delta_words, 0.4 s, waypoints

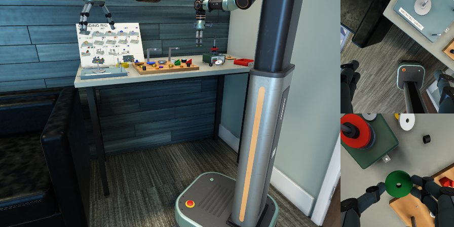R 196 144 1517, 0 100 0, -23 0 -97, 41, tips 0 -28 146, 12 31 147, -12 30 147. L -310 19 1005, 0 100 0, 62 0 79, 126, tips 0 75 145, 12 -74 147, -12 -74 147. Base. Camera 1124, 0 39 92, 100 1 0

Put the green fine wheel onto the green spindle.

R right 53 up 65 away 23 cw 28 close 15t500514496i500489498m500490498 L right 0 B500500500
